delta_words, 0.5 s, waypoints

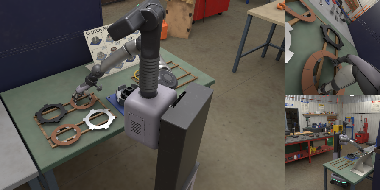R -308 912 1090, 0 100 0, -98 0 -20, 73, tips 12 -2 105, 19 84 106, 7 82 106, -8 34 56. Base. Camera 928, 1 62 78, 100 -2 0

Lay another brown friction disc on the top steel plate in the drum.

R left 5 away 1 tipaway 0 open 8t501481493i502510496m495524494r500500500 B500500500
